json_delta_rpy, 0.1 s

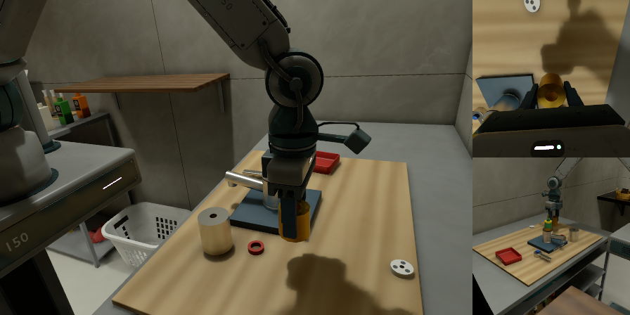R 564 143 98, -1 0 -100, 4 -100 -1, 50. Base. Camera 681 -249 392, -43 81 -40, 90 43 -10

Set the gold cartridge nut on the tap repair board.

{"arm": {"position": {"x": 0.2, "y": -0.4, "z": -11.3}, "rotation": {"roll": 0.0, "pitch": 0.0, "yaw": -0.1}, "grip": 0.36}}
